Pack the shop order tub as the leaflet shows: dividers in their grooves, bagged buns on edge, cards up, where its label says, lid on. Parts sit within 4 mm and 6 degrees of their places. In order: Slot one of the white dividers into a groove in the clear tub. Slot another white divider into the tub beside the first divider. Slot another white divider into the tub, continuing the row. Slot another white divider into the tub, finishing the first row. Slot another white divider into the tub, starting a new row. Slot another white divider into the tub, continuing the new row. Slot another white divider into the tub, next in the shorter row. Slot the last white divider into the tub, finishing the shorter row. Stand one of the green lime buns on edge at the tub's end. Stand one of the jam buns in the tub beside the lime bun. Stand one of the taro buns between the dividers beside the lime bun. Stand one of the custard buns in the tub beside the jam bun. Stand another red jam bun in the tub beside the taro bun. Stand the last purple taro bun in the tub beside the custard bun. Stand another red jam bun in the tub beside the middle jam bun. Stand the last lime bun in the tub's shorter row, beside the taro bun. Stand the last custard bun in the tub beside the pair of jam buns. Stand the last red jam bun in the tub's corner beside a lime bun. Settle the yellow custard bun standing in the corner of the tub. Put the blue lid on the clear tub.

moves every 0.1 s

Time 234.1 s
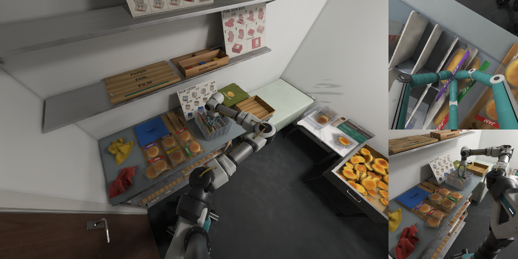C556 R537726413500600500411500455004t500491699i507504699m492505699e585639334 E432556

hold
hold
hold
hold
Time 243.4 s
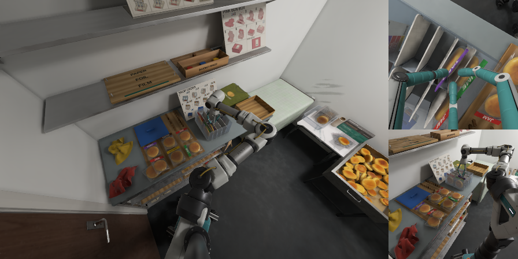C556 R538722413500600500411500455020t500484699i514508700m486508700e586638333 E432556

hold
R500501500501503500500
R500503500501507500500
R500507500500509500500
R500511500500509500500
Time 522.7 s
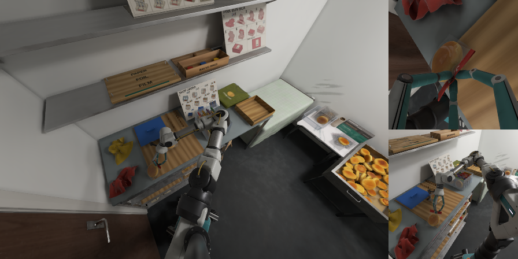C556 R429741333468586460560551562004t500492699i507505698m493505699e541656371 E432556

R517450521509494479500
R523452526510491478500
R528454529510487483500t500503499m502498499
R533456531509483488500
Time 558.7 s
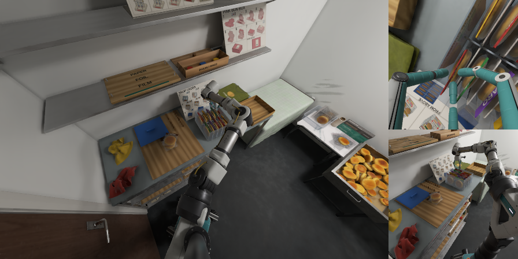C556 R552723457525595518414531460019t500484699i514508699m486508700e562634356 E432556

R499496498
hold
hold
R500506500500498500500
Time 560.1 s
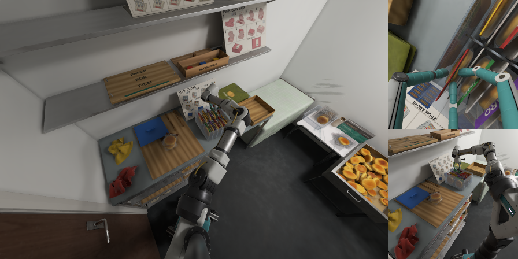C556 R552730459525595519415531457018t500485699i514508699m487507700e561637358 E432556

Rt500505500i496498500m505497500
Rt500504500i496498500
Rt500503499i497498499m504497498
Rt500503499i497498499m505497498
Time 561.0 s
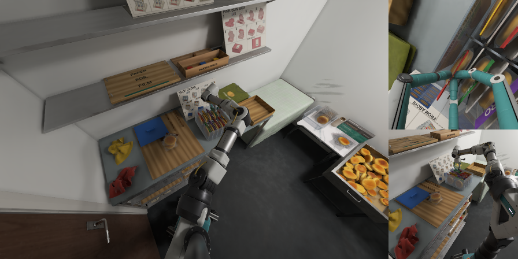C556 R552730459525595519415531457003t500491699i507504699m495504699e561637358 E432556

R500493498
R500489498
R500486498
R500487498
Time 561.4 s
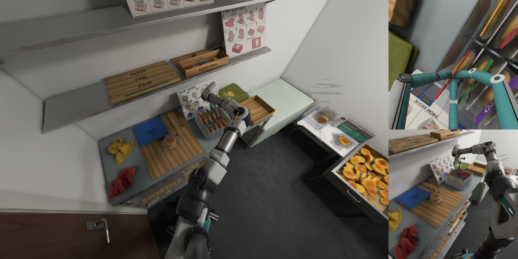C556 R552727459525595519415531457003t500491699i507505699m495504699e561636357 E432556

R500490497500501500500
R501494496
R502497494501502500500
R502498494
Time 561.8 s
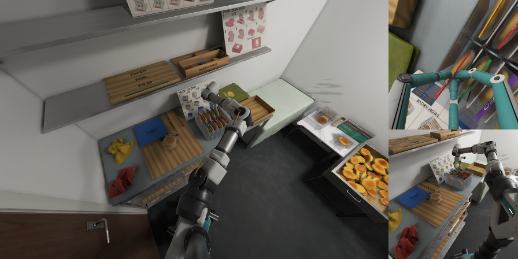C556 R552726458526595519415531458003t500491699i507505699m495504699e562635357 E432556

R502498494501502501500
R502497495
R501498497
hold
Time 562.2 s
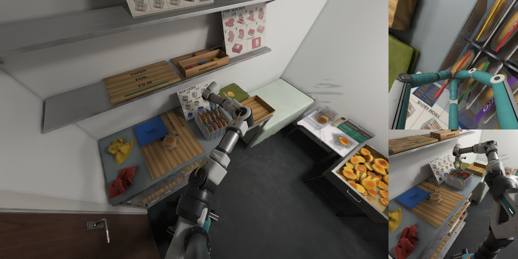C556 R553725457525595519414531460003t500491699i507505699m495504699e563634356 E432556

hold
hold
hold
R500498498500499499500
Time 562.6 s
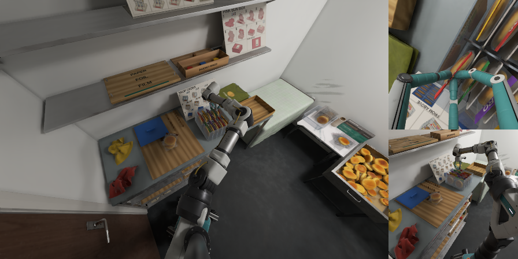C556 R553726457525595519414531460003t500491699i507505699m495504699e563634356 E432556

R501498499499497499500
R501499499499496499500
R501499499499495499500
R501499499499495499500
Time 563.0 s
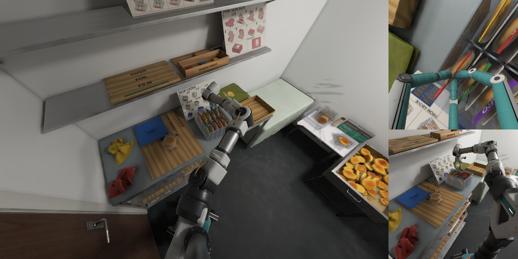C556 R553726457525595519416531455003t500491699i507505699m495504699e563634356 E432556

R501499499499496499500
R501502499499497499500
R501505498
R500507498
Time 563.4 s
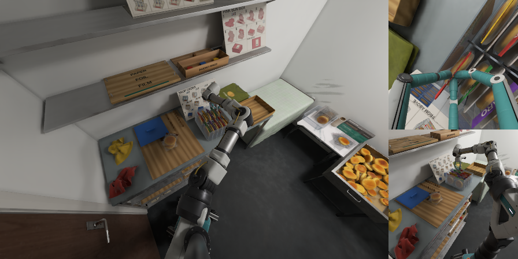C556 R554727457526595519418532452003t500491699i507505699m495504699e562634356 E432556

R500506498
R499505498
R499503497
R498502497
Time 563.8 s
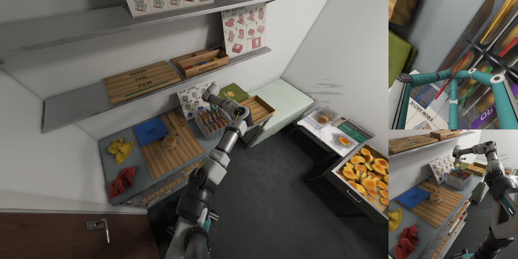C556 R553729457526595519418532452003t500491699i507505699m495504699e562635356 E432556

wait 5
R500499498
Rt500500499i501500500m499499500
Rt500496500i505502500m495502500
Rt500494501i507504501m492504501
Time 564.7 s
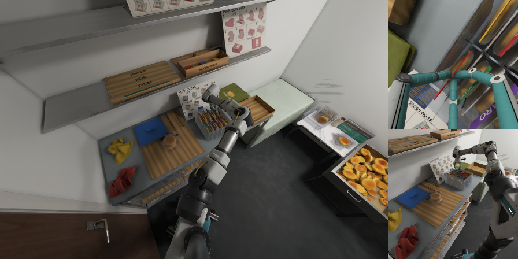C556 R553730457526595519418532452006t500489699i508505699m493504699e562635356 E432556

Rt500494501i506503501m493504501
hold
Rt500499500m498501500
hold
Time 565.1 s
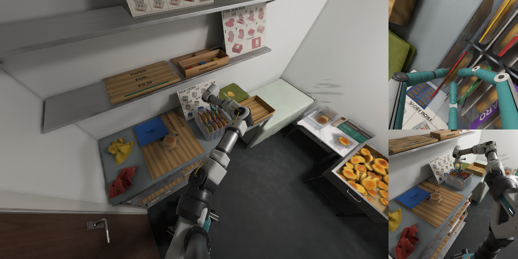C556 R553730457526595519418532452019t500483700i513508700m486508700e562635356 E432556

hold
hold
hold
R499496498
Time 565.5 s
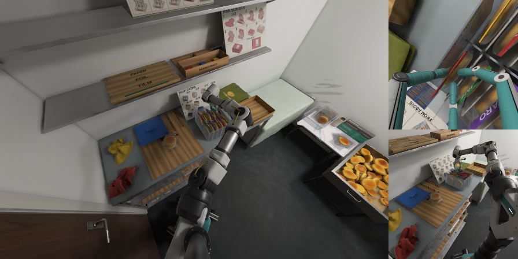C556 R553730457526595519418532452020t500484700i513508700m486508700e562635356 E432556

R499494498
R499489498
R498485497
R498482497
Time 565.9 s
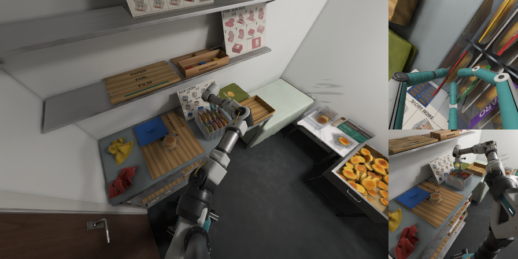C556 R553727457526595519418532452020t500484700i513508700m486508700e562634356 E432556

R498481496
R498486497
hold
hold
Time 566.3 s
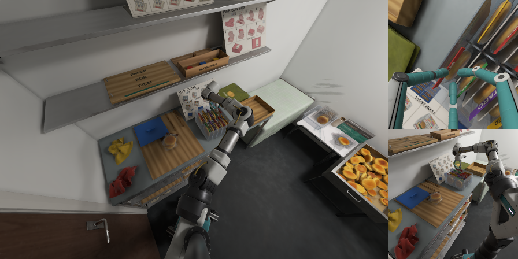C556 R552723456526595519418532452020t500484700i513508700m486508700e563633355 E432556

hold
hold
hold
R501501501503502497500
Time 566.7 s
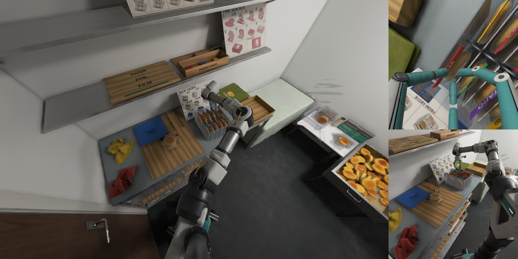C556 R552723456526595519418532452020t500484700i513508700m486508700e563633355 E432556

R502505503506505493500
R502508504508506490500
R502509504509506489500
R502508503507505492500
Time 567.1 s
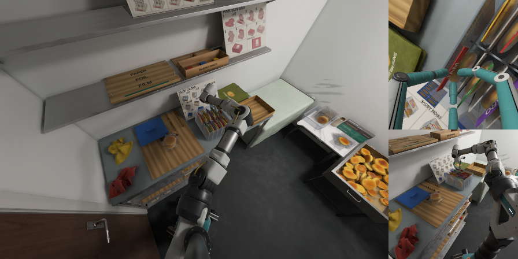C556 R554725458536590524419543460020t500484700i513508700m486508700e561633356 E432556

R501507501
R501506500
R500505498500500500500
R500503498499500502500t500499500
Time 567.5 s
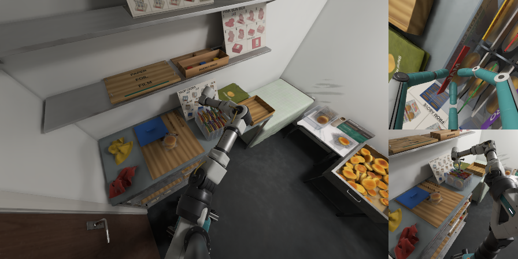C556 R554727459540588526420547464019t500485699i513508700m486508700e560634358 E432556

R499501498498500503500
R499500497497500505500t500498500
R498498497497499507500
R497498497496499509500
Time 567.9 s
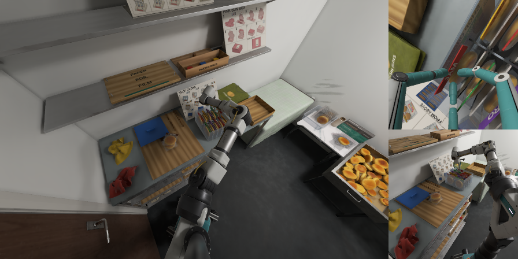C556 R553728458535591524418542462020t500483699i513508700m486508700e560634357 E432556

R497497497496500509500t500501500
R498499497496500508500
R499500498497500506500
R501502499
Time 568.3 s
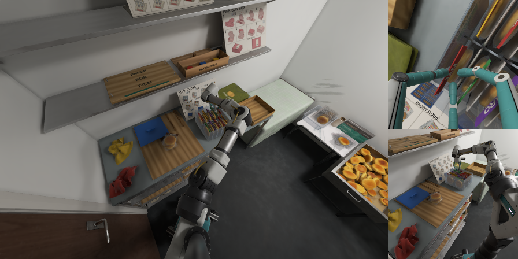C556 R552728458526594520414532460019t500484699i513508700m486508700e561635357 E432556

R502503499
hold
hold
hold
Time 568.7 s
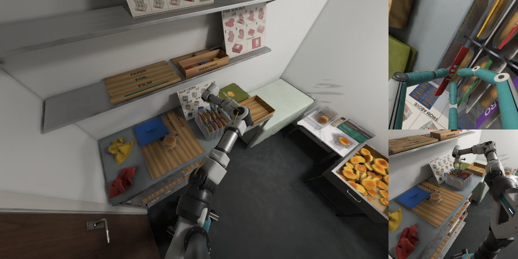C556 R553730458525595519414531460019t500484699i513508700m486508700e561635357 E432556

hold
R499497498
R497495497
R496493496
R496493495
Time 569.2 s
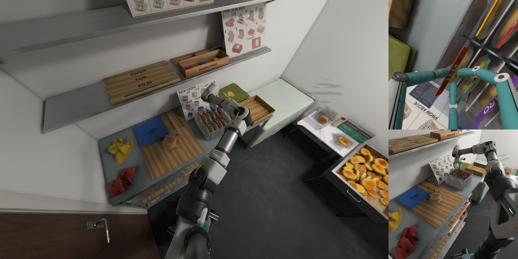C556 R552729458525595519414531460019t500484699i513508700m486508700e561635357 E432556

R497493496t500499500
R497493497
R498493498
R499493498t500501500
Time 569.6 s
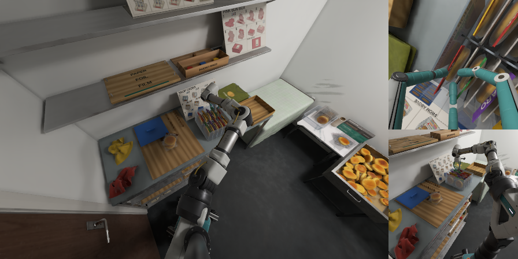C556 R551727457525595519414531460020t500483699i513508700m486508700e562634356 E432556

R501491499t500501500
R502489499
R502490499
hold
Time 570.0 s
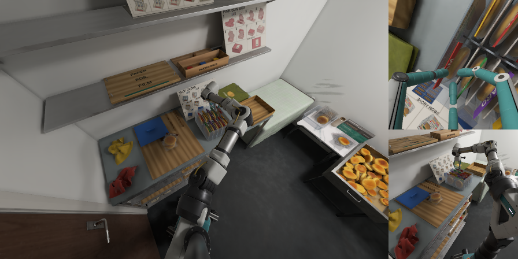C556 R551724457525595519414531460019t500484699i513508700m486508700e562634356 E432556

hold
hold
R503502501503500495500
R506505502505500489500
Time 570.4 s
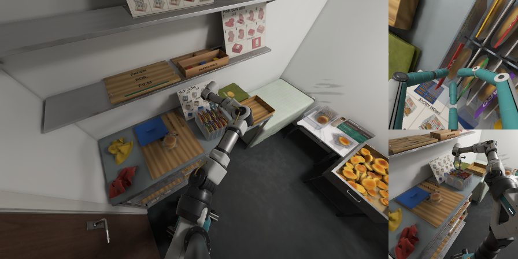C556 R552724458528594521415534460019t500484699i513508700m486508700e562633356 E432556

R506508502507500485500
R504510501507500485500
R502510500506500489500
R501509499
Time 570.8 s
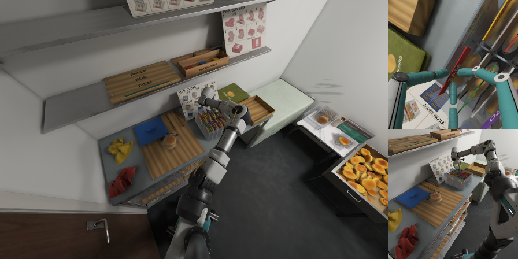C556 R554727459541587526421549463019t500484699i513508700m486508700e560633358 E432556

R501507499
R501505498500500500500
R501504498499500502500t500498501
R500502498498500505500t500497501
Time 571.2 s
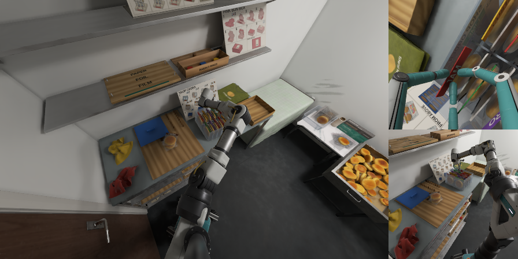C556 R555729459542587527421550463018t500485699i513508700m486508700e559634358 E432556

R499501498496500508500
R499499498495500510500t500497501
R499499498494499512500
R499499498495499512500
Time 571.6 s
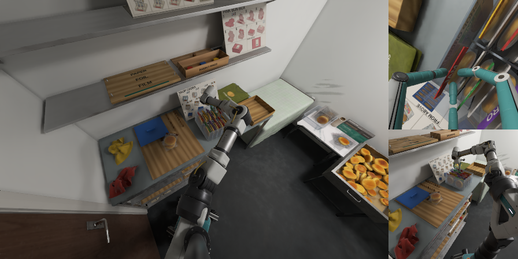C556 R554730458533592523417540461020t500482700i514508700m486508700e560634358 E432556

R499498498496500508500
R499498498498500504500t500501499
hold
hold
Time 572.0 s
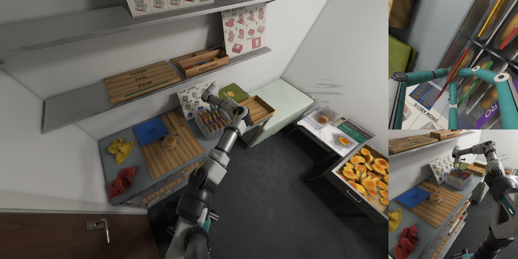C556 R553730458526595520414532460020t500483699i514508700m486508700e561635357 E432556

hold
hold
hold
Rt500504500i496497500m505497500
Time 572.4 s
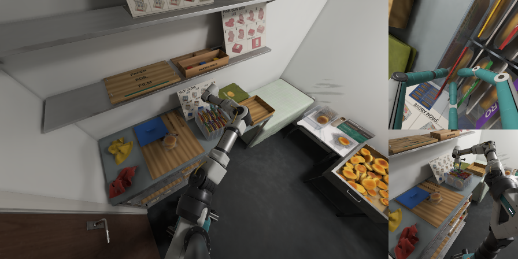C556 R553730458526595520414532460020t500483699i513508700m486508700e561635357 E432556

hold
Rt500504500i495497500m505497500
Rt500504500m503498500
Rt500502500i497499499m503498499
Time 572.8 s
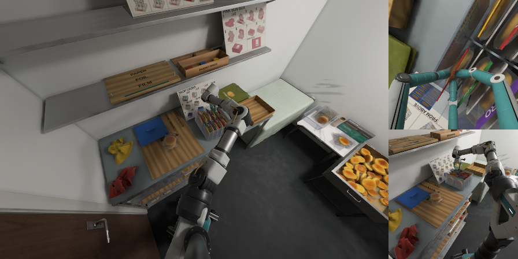C556 R553730458526594520414532460007t500489699i509505700m492505700e561635357 E432556

Rt500502499i496498498m504498498
Rt500502499i496498498
Rm503498499
hold
hold
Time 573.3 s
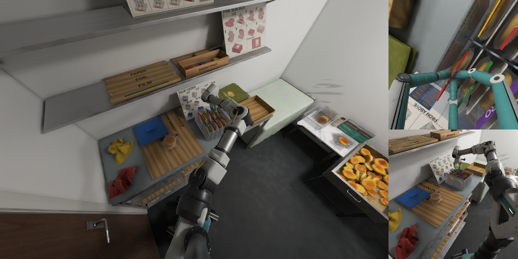C556 R553730458526594520414532460003t500490699i506504698m495503698e561635357 E432556

R500497498
R500494498
R500489498
R500486498
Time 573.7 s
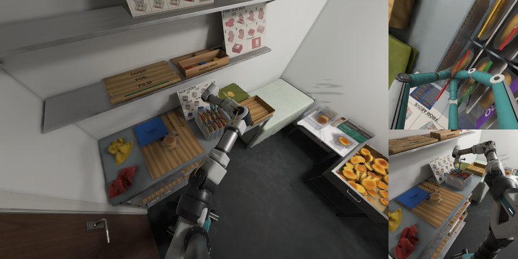C556 R553729458526594519414532460003t500490699i506504698m495503698e561634357 E432556

R500487498e499506502
R500490497
R501494497500499500500
R501496497
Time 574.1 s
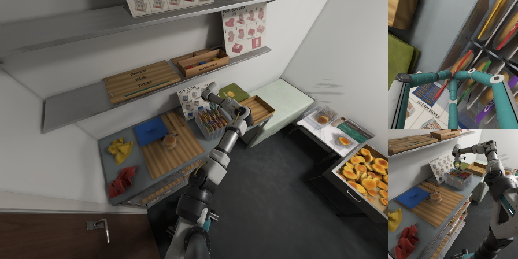C556 R553726458526595520414532459003t500490699i506504698m494503698e562634356 E432556

R501498496
R500498496500499500500
hold
R500498497
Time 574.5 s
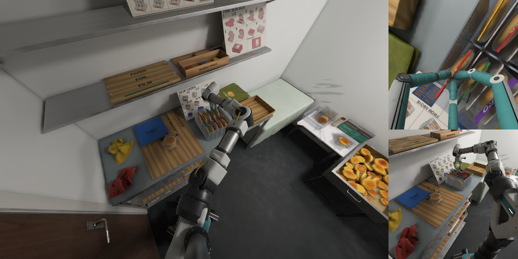C556 R553726457526595520415532458003t500490699i506504698m494503698e563634356 E432556

hold
hold
hold
hold
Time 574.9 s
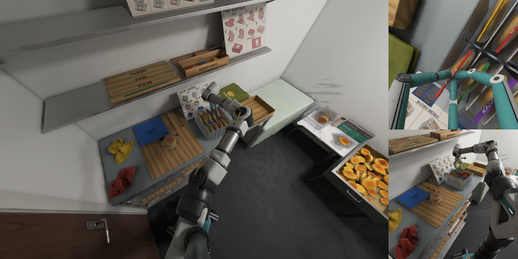C556 R553726457526595520415532458003t500490699i506504698m494503698e563633355 E432556

hold
R500499499499499499500
R500499499499498499500
R500500499499497499500
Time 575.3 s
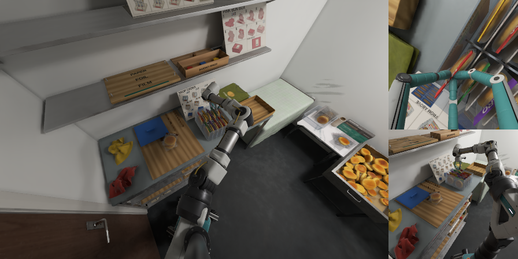C556 R553726457526595519416532457003t500490699i506504698m494503698e562634356 E432556

R500500499499497500500
R501500499499497500500
R501500499500497499500
R500499499500498499500
